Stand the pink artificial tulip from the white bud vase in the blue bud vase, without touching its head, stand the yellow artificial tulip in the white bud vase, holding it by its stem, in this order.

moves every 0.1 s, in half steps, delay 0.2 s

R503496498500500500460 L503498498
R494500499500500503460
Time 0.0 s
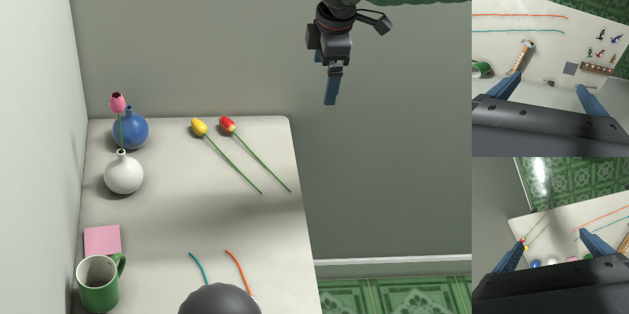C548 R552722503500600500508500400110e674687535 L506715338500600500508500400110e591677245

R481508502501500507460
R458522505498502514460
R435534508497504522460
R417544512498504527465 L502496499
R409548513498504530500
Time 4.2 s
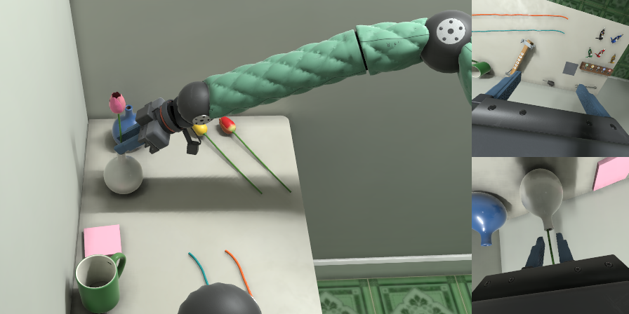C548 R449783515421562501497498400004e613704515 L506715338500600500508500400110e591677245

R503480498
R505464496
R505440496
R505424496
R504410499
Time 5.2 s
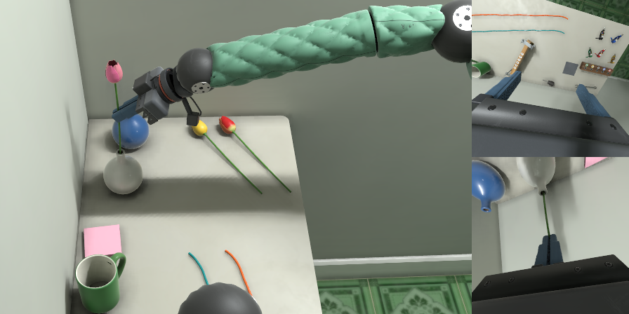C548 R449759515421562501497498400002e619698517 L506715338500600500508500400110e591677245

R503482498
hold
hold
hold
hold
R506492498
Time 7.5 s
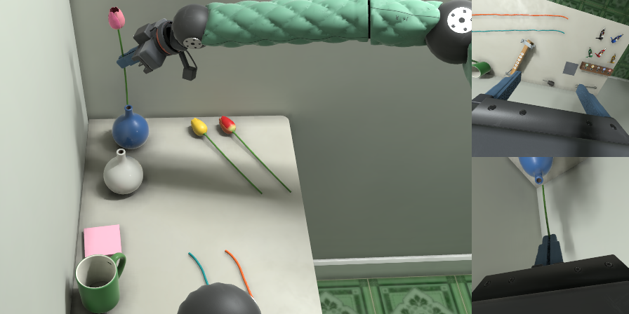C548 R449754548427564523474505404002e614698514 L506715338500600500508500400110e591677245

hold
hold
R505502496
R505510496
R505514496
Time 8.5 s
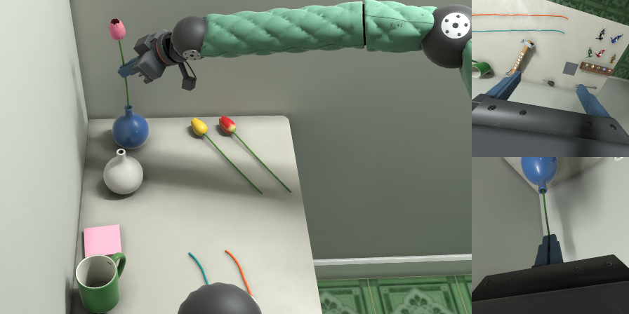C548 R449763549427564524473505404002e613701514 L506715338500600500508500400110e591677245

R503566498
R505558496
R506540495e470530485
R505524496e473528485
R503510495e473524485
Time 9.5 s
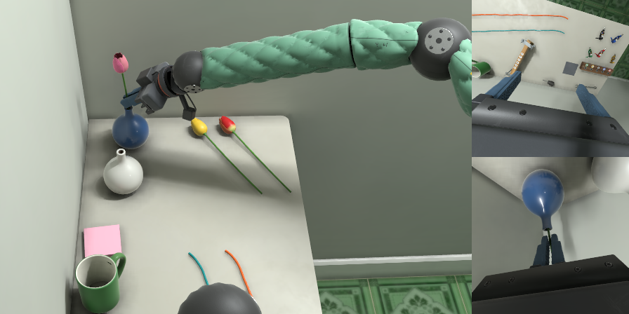C548 R449783549427565523473505404028e609707513 L506715338500600500508500400110e591677245

hold
hold
hold
R518484494
R531472488
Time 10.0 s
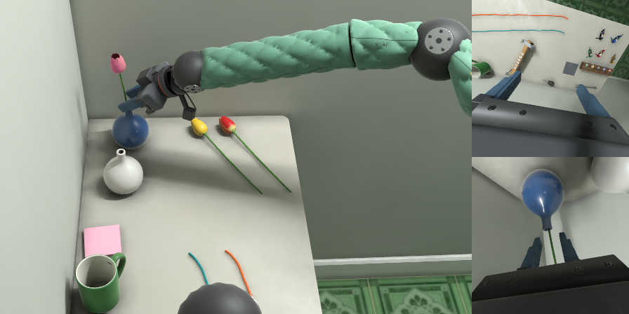C548 R449783549427565523473505404035e609707513 L506715338500600500508500400110e591677245

R553456484499502498500
R568452477498504494500
R578466477495512484500 L503496498
R578488477489518473500
R572508482487520467500
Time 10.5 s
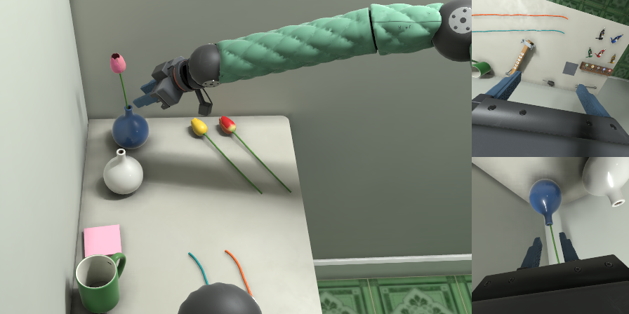C548 R462775545431568525470505405035e621696518 L506715338500600500508500400110e591677244

R566520484485520468500
R563522483484520467500 L502498499
R563518483482520468500
R562516482482520468500
R562518482482520471500
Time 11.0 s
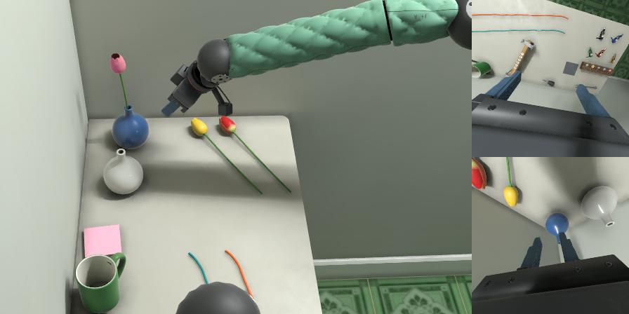C548 R479780541457587525455503411035e624692519 L505715338500600500508500400110e591677245

R562518482479522470500
R560518483479520470500
R561518480478520472500 L503498500
R560518479476520473500
R560516479476520473500e478518492
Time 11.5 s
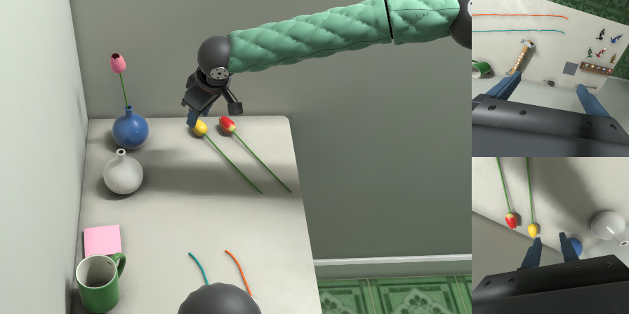C548 R494785537484598514440501420035e625693519 L506715338500600500508500400110e591677245

R562516479476520473500e477520493
R558516480476520476500e480526498
R554518481474518477500e483532501
R549524484475516481500e478534502 L503496498
R537530489480514485500e478534497
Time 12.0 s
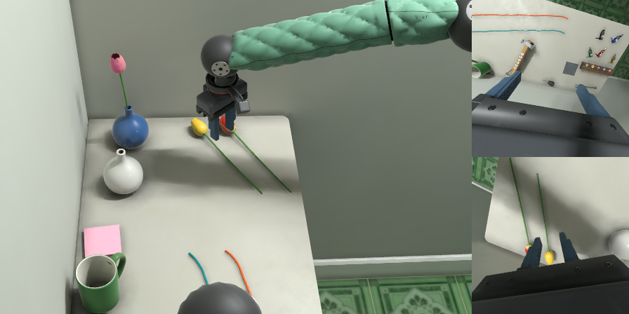C548 R508791532507599493427500432035e626697521 L506715338500600500508500400110e591677245

R522528495488508491500
R510520500493504495500
R504510502
R502500499
R503496498
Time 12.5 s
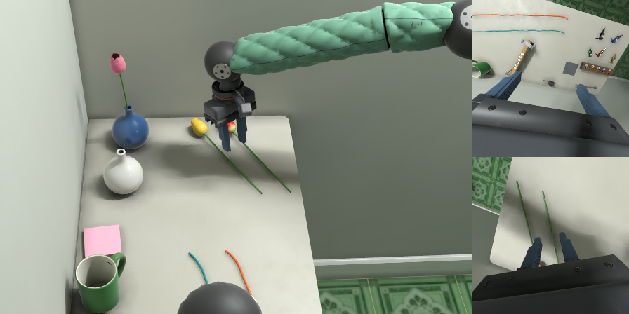C548 R513798531514597482422499437035e625702523 L506715338500600500508500400110e591677245

hold
R503498500
R498506504503500500500
R493520508
R490536513
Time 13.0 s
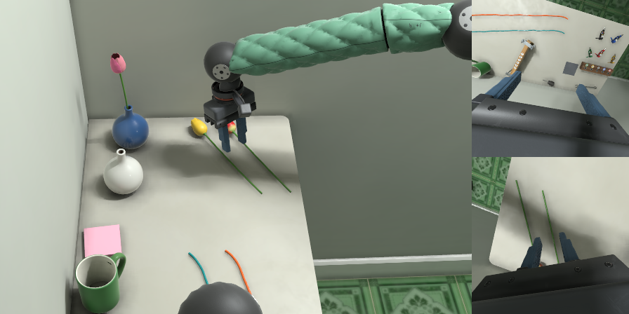C548 R512799532514597482422499437035e624702522 L506715338500600500508500400110e591677245

R487546516
R490548513503500500500
R495540509
R498528507
R500518503
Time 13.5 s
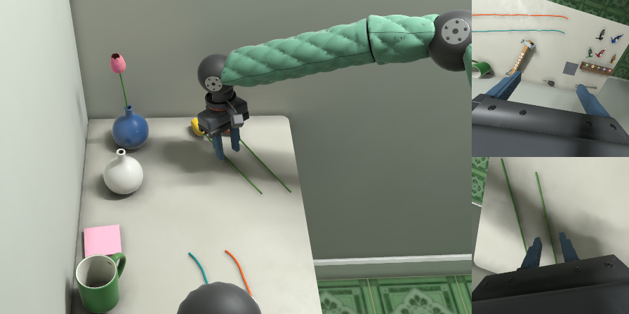C548 R509811535514598484422501437035e618708520 L505715338500600500508500400110e591677245

R502506499
hold
hold
R503496500500500500465
hold
R503494498
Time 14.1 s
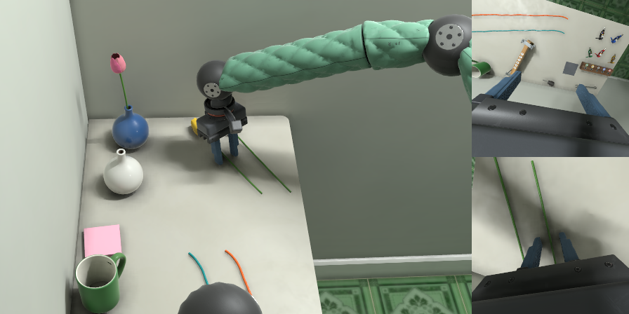C548 R509814536514598484422500437035e617710520 L506715338500600500508500400110e591677245

hold
hold
hold
hold
R503482500
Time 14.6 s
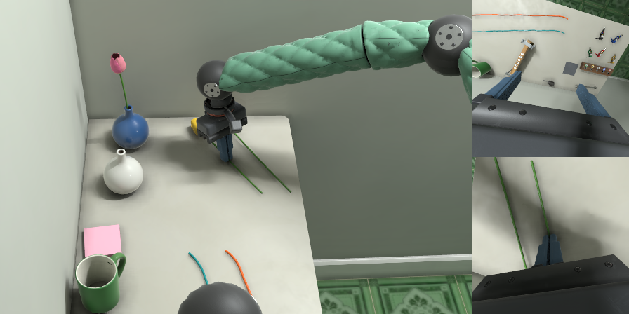C548 R509814535514598484422500437002e617710520 L506715338500600500508500400110e591677245

R502466499501500502500
R499442496504500505500
R493426495509500508500
R486424496516498513500
R481440495522498515500
R479456493522498515500
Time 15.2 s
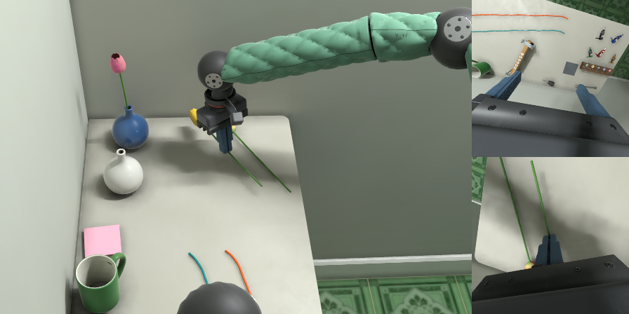C548 R507802535510599488422500437002e621703521 L506715338500600500508500400110e591677245

R482470494518498514500
R488480497511498511500 L502498499
R493484498509498508500
hold
hold
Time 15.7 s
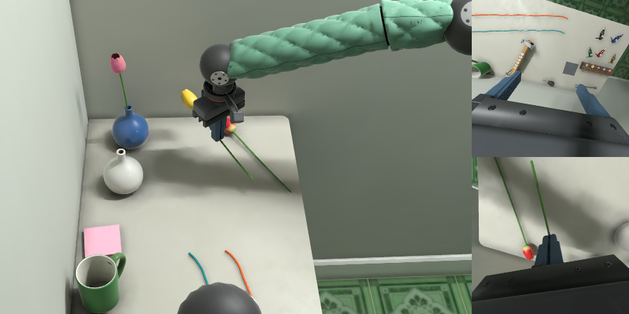C548 R502795534498600503424500435002e624696520 L506715338500600500508500400110e591677245

hold
hold
hold
hold
R495484497504500505500
R484470492510500510500e477486480
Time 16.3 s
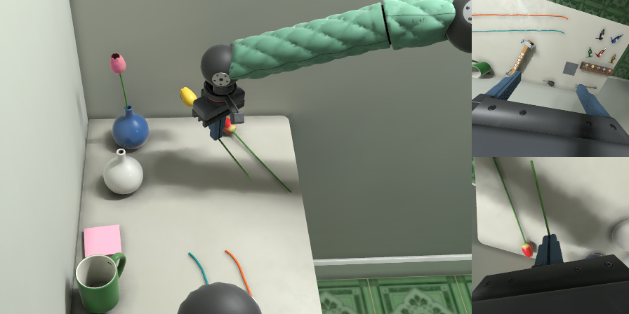C548 R502794534497600504424501435002e624696520 L506715338500600500508500400110e591677245

R472450487517498515500e475470471
R459434484523498520500
R452430482526498523500
R447430481528496526500
R444432480529496528500
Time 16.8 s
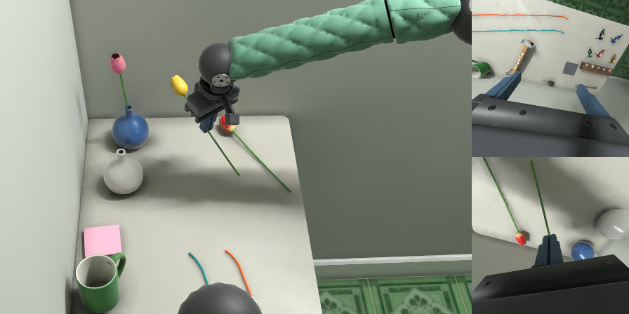C548 R493783531483597519425500434002e624686515 L506715338500600500508500400110e591677245

R447438481528498526500
R444440478529498528500
R447442478529496528500
R446446476529496528500e459488458
R449450477528496526500e464514480
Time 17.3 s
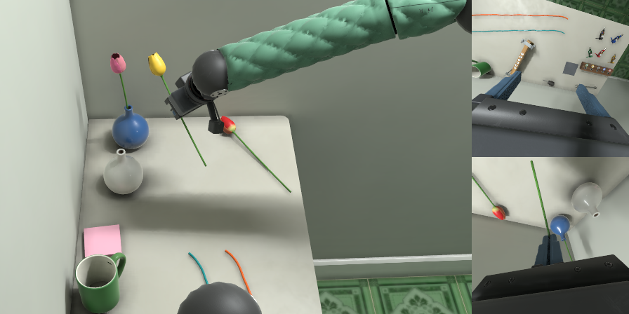C548 R478767527460582542427499432002e619673504 L506715338500600500508500400110e591677245

R448456480528498526500e460526485
R448458480527496527500e459528487
R447458475528496529500e456530483
R450458476528496529500e451524473
R450458476528498529500e445520462
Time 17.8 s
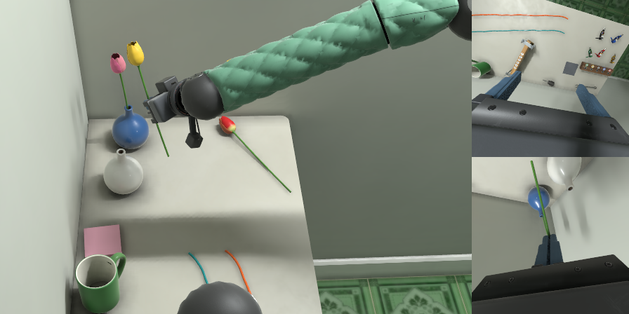C548 R464757521442558558429499430002e614675501 L506715338500600500508500400110e591677245

R450462476528498529500e444534470
R457472478524498524500e449548484
R465484484519498521500e453548486
R480498490513498513500
R492508493508498507500
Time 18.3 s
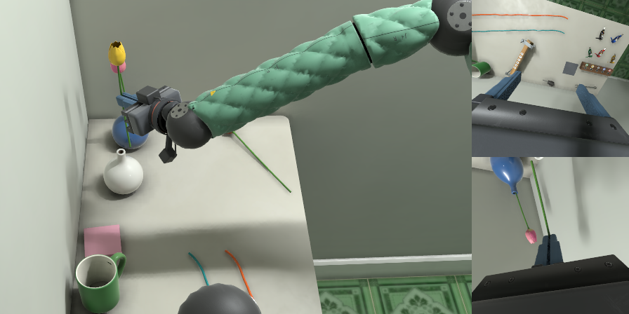C548 R451750516431530566430499428002e606680497 L506715338500600500508500400110e591677245

R499504496
R502498496501500502500
R503496498
hold
hold
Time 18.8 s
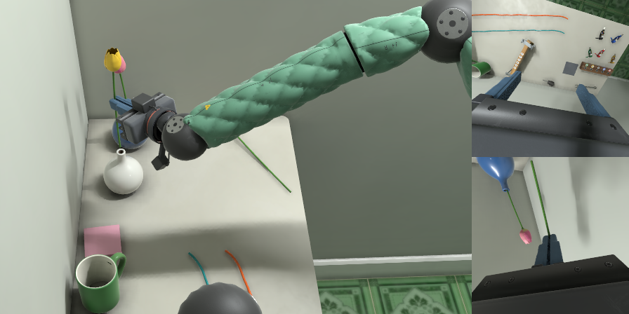C548 R450751515430525566431499428002e604682496 L506715338500600500508500400110e591677245

hold
R503496500
hold
R503496500
hold
hold
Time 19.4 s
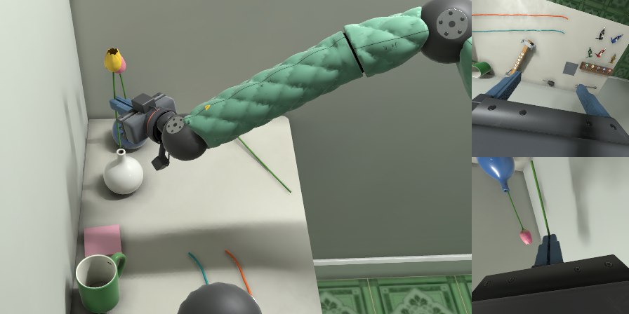C548 R450752515430526566431499428002e604683496 L506715338500600500508500400110e591677245

hold
R503502498
R502508496500498500500
R502514496
R503516498
R504526499
R503538498
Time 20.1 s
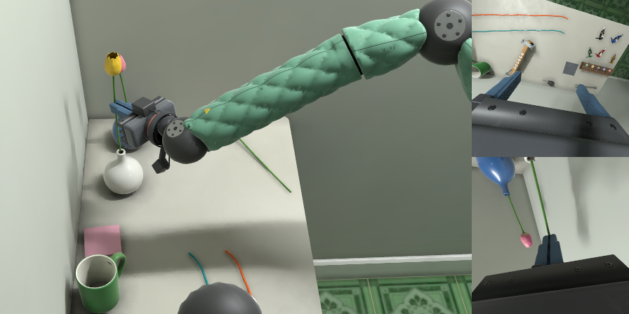C548 R450755515429526566432499427002e603684497 L506715338500600500508500400110e591677245

R503558498
R502572499e458548482
R502574499e457550481
R503568498e461546480
R503550498e466544483
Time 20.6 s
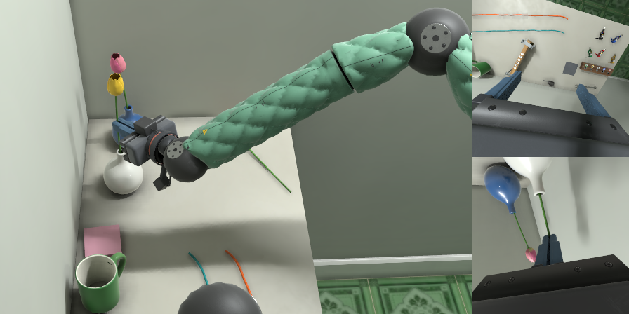C548 R450771515429526566432499427002e598691496 L506715338500600500508500400110e591677245

R502530499
R503512500
R504504499500500500533
hold
hold
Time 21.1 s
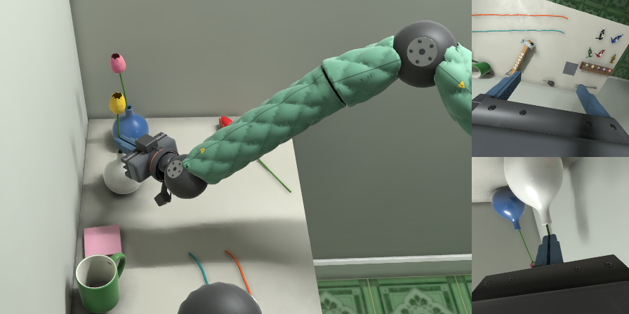C548 R450780515429526566432499427004e596696495 L506715338500600500508500400110e591677245

R502496499
hold
hold
hold
hold
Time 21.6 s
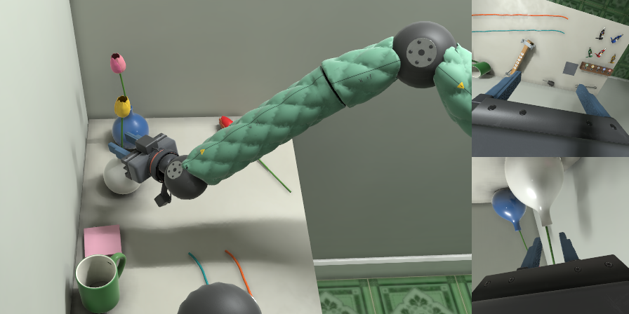C548 R450781515429526566432499427035e595696495 L506715338500600500508500400110e591677245

hold
R503494498
R502494496
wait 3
R513492490
R524486479
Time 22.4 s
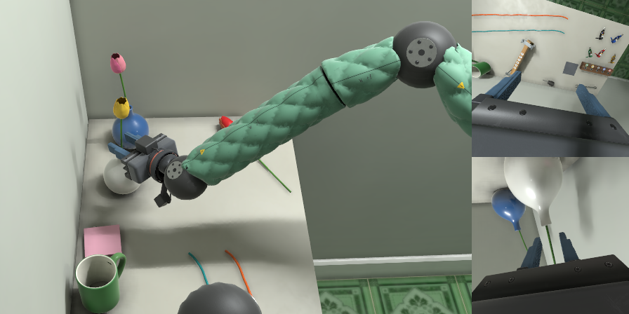C548 R450780515429526566432499427035e595696495 L506715338500600500508500400110e591677245

R542476462
R556470451500500500540
R564460445500500500540
R562454443500502500540e517468499
R556456448500502500540e511470494
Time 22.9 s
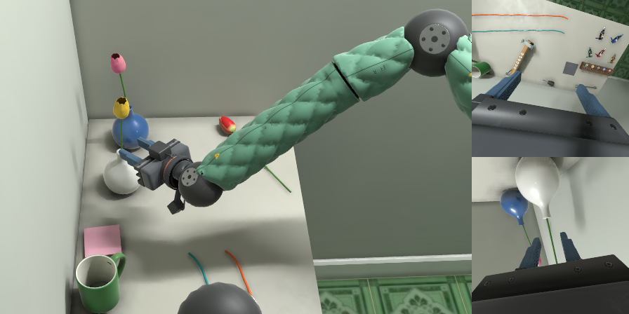C548 R460775505429526566432499427061e602690499 L506715338500600500508500400110e591677245

R545466457500500500531e505480493
R532474470
R522482480
R513488490
hold
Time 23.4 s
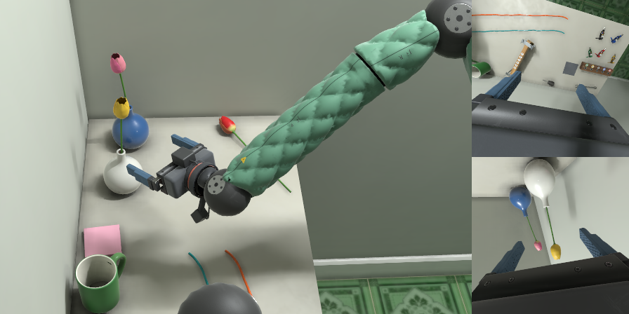C548 R470768495429526565432499427110e608682500 L506715338500600500508500400110e591677245

hold
hold
hold
hold
hold
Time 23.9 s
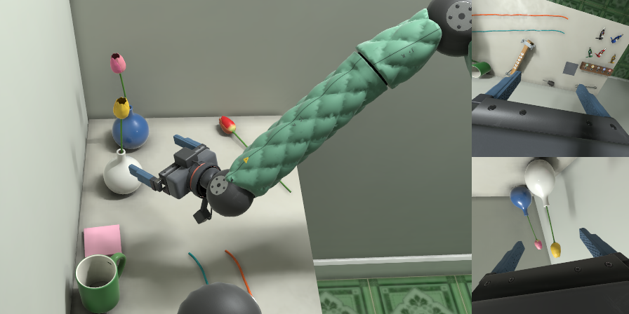C548 R471768495429526566432499427110e608682501 L506715338500600500508500400110e591677245

hold
hold
hold
hold
hold
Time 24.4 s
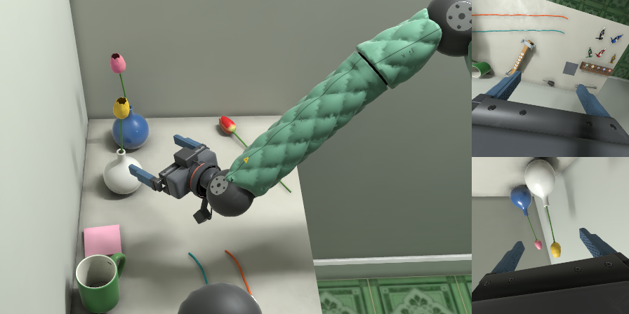C548 R471768495429526566432499427110e608682501 L506715338500600500508500400110e591677245

done
